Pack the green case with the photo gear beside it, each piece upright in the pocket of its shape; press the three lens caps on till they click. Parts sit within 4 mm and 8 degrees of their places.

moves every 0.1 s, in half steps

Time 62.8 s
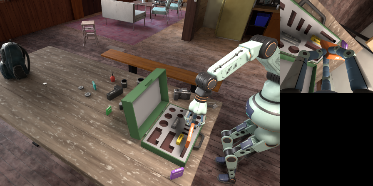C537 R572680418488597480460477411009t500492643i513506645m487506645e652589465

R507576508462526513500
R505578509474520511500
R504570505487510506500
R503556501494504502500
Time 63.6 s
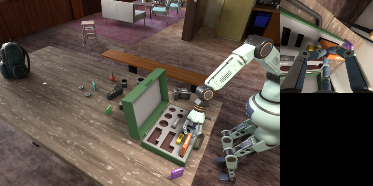C537 R572700419479592467452461422009t500492644i513506645m487506645e649590469

hold
R500502500
R501506502498500501500
R501508502
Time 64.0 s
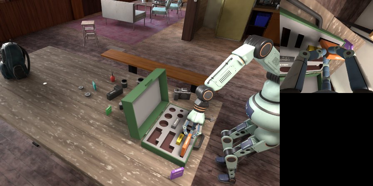C537 R572700419479592466452461422009t500492644i513506645m487506645e649590469

R501508502
R500508500
R500510500
R500510500
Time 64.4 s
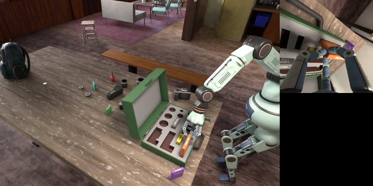C537 R572702419479592466452460422009t500492644i513506645m487506645e648591468

R500510500
R500510500
R500510500
R500510500
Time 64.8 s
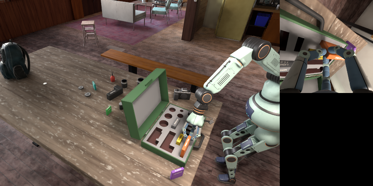C537 R572705419479592466452460422009t500492644i513506645m487506645e648593468

R500510500
R500510500498500501500
R500510500
R501510502
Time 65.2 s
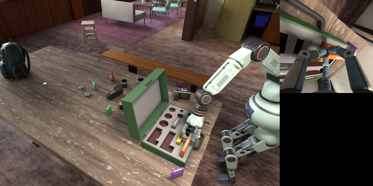C537 R572708419479592466452460422009t500492644i513506645m487506645e647594468

R501510502
R500510500
R500510500
R500510500
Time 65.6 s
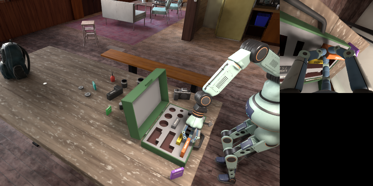C537 R572710419479592466452460422009t500492644i513506645m487506645e646596468

R500510500
R500506500
R500502500
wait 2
R500502500t500501500i482494490m518494490
Rt500499500i499500500m501500500
Rt500498500i502501500m498501500
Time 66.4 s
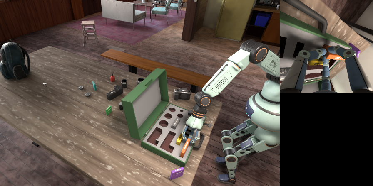C537 R572711419479592466452460422010t500491644i514506645m486506645e645596467

Rt500497500i502502500m498502500
hold
Rt500498500
R503490503
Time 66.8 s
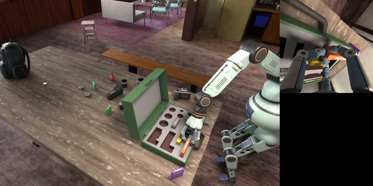C537 R572712419479592466452460422015t500489644i516507645m484507645e645596467

R506472511
R511456520501502497500t500491501i505504500m495504500
R513446527503502497500t500490502i505505501m494504501
R519448544505502496500t500491502i504503501m496503501
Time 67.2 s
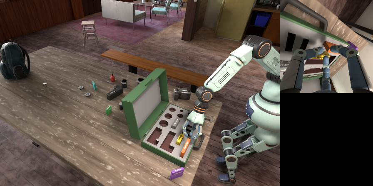C537 R574705422480592466451460422023t500483644i518509645m482509645e649590470

R522456573506502494500i502502501m499502501
R526466595508502493500t500497501
R527470605510504492500m500501500
R529474611510504492500
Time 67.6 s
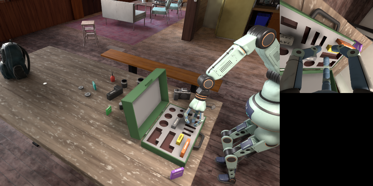C537 R580695441483594472448467421032t500476646i521512647m479512647e655580479

R528478615510504492500
R527480618510504492500
R525482616510504492500
R525484616508502493500
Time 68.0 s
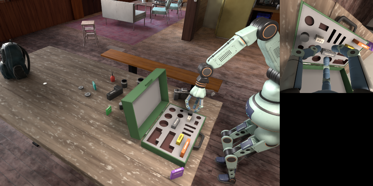C537 R586690464486597478444474421033t500476646i521512647m479512646e661573489

R525486616508502493500
R525486616509502495500
R525486618509504495500
R523490619509504495500
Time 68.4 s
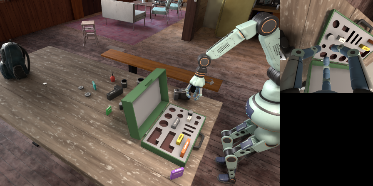C537 R592687492490598484441481421033t500476646i521512647m479512646e666570498

R525494618508502493500
R525498616508504493500
R527504618511504494500
R528516615513504494500
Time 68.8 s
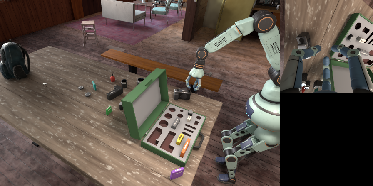C537 R598686518494599489439488422033t500476646i521512647m479512646e668569507

R528528609512504492500
R525536597512504492500
R521536580511504494500
R516534554509504497500
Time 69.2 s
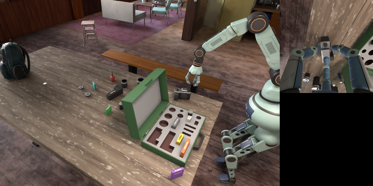C537 R603693539498600497436497423033t500476646i521512647m479512646e665573514

R510532528
R502524512504502499500
R501514504
R500504500502500499500
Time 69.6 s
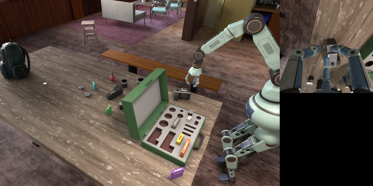C537 R605698543500600499435499424033t500476646i521512647m479512646e663576516

hold
hold
hold
B501499501
B501497503
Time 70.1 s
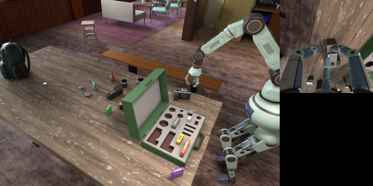C537 R605698543500600500435500424033t500476646i521512647m479512646e663576516

B501496504
B501494505
B502493506
B503492507
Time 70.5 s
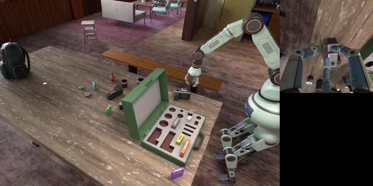C537 R604698544500600500436500423033t500476646i521512647m479512646e662576518

B503490509
B503488510
B504487511
B504486512
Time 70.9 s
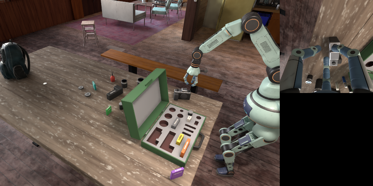C537 R602698546500600500439500421033t500476646i521512647m479512646e661576521

B504485514
B505484515
B505482516
B506480517
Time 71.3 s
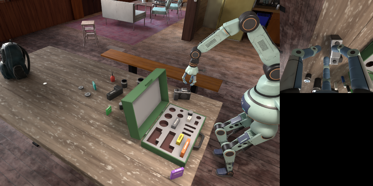C537 R600698548500600500442500418033t500476646i521512647m479512646e660576526

B506479518
B507478519
B507478520
B507477521
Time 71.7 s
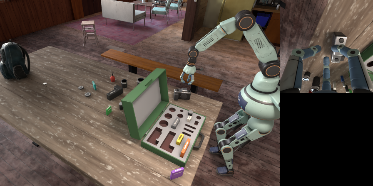C537 R596698551500600500448500415033t500476646i521512647m479512646e657576533

B507475522
B508473523
B508472524
B509471526
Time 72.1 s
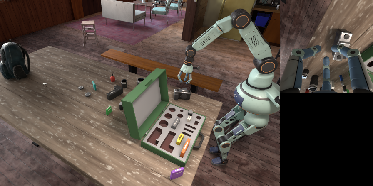C537 R591698555500600500454500411033t500476646i521512647m479512646e654576541

B509471526
B509470527
B509469527
B510468528
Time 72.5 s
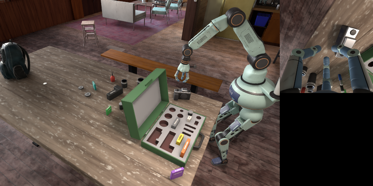C537 R585698558500600500461500408033t500476646i521512647m479512646e649576549

B510467529
B511466530
B511466531
B511465532
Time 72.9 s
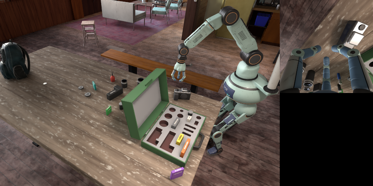C537 R579698561500600500470500405033t500476646i521512647m479512646e643576558

B511464532
B511463532
B511463532
B512462533
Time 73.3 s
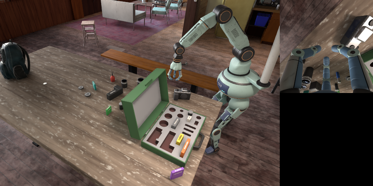C537 R571698564500600500480500402033t500476646i521512647m479512646e636576568

B512462534
B512461535
B512460535
B513460535
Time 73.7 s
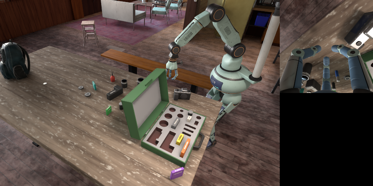C537 R563698567500600500490500400033t500476646i521512647m479512646e627576577

B513460535
R499500498 B513460536
B513459537
B512459536
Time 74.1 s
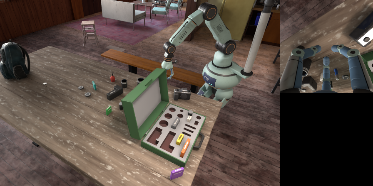C537 R554698568500600500501500400033t500476646i521512647m479512646e617576585

B512460535
B513459536
B513459537
B513460536
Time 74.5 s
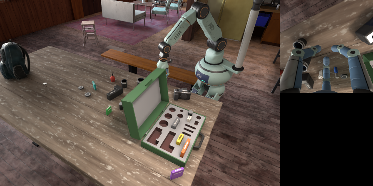C537 R547698569500600500511500401033t500476646i521512647m479512646e606576592

B513459536
B513460536
B513459536
B513459536
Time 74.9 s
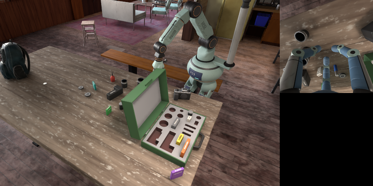C537 R537698568500600500523500403033t500476646i521512647m479512646e594576598

B512460535
B512461535
B512461535
B512461535
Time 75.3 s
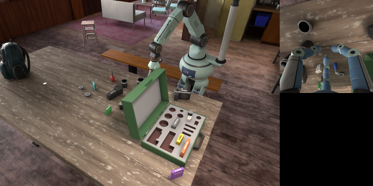C537 R529698566500600500533500406033t500476646i521512647m479512646e582576603

B512462534
B512462533
B512463533
B511464532
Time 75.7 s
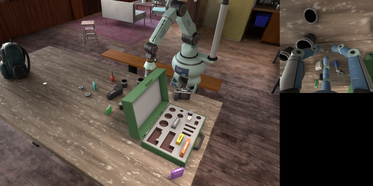C537 R521698564500600500541500409033t500476646i521512647m479512646e570576606

B511464532
B511465531
B511465531
B510466530
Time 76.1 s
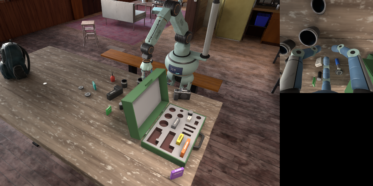C537 R513698561500600500551500414033t500476646i521512647m479512646e559576607

B510467529
B510468528
B509469527
B509470526
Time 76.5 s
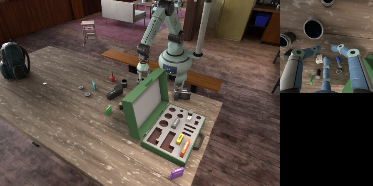C537 R507698558500600500558500419033t500476646i521512647m479512646e548576608

B509471526
B509472526
B508473525
B508474523
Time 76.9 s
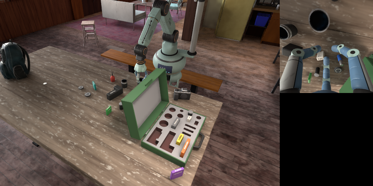C537 R502698555500600500564500423033t500476646i521512647m479512646e539576608

B507475522
B507476521
B507477520
B506479518
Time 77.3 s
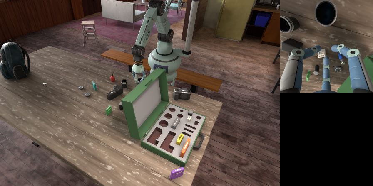C537 R498698553500600500568500427033t500476646i521512647m479512646e531576607

B506480518
B506481517
B505482515
B505483514
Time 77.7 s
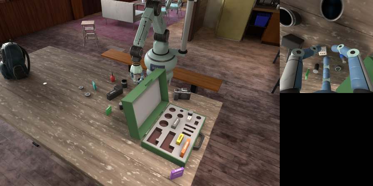C537 R495698550500600500572500431033t500476646i521512647m479512646e525576606

B504485514
B504486513
B504487511
B503489509
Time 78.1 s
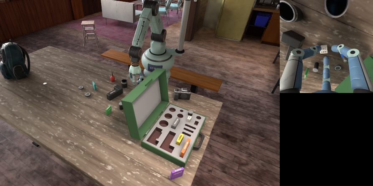C537 R492698548500600500575500434033t500476646i521512647m479512646e521576605

B503490508
B502492508
B502493506
B502495505
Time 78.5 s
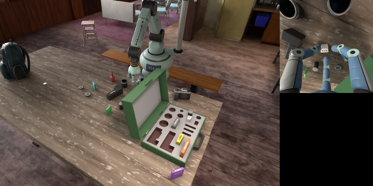C537 R491698547500600500576500435033t500476646i521512647m479512646e518576605

B501496504
hold
hold
hold
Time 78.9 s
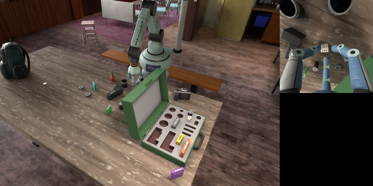C537 R491698547500600500577500436033t500476646i521512647m479512646e517576605

hold
hold
hold
R494488502500502500500
R482478504500506500500
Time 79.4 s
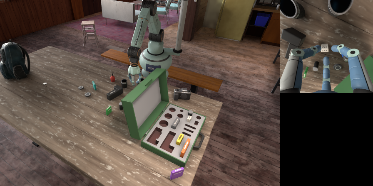C537 R491698547500600500577500436033t500476646i521512647m479512646e517575605

R456474508500508500500
R429478514500510500500
R408482521500514500500
R395486525500514500500
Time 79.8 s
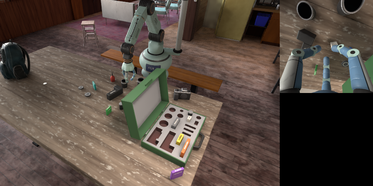C537 R480692549500600500572500431033t500476646i521512647m479512646e512575608

R391492533500514500500
R392498537501514502500
R393504540501512502500
R392508543501512502500
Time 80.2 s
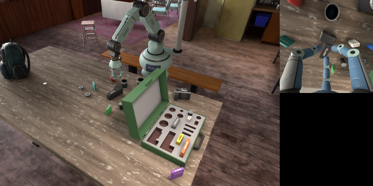C537 R453691557500600499563499423033t500476646i521512647m479512646e501578610

R395512546501512502500
R395516546501512502500
R394520542500512500500
R393526540500514500500
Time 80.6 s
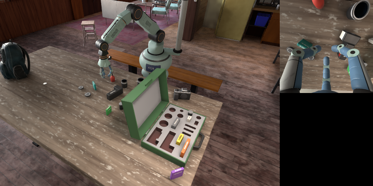C537 R430695567501600500556499417033t500476646i521512647m479512646e488586612

R398532537501514502500
R403536531501514502500
R419536523501512502500
R441534518501510502500
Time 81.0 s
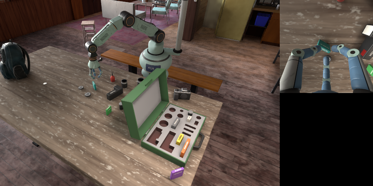C537 R409702574501600500547500412033t500476646i521512647m479512646e475599614

R467530509
R489530504499504503500
R498518501
R500506500
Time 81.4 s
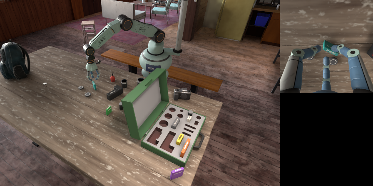C537 R405708576500600500544500410033t500476646i521512647m479512646e472604614

hold
hold
R497510497500498500500
R494522494
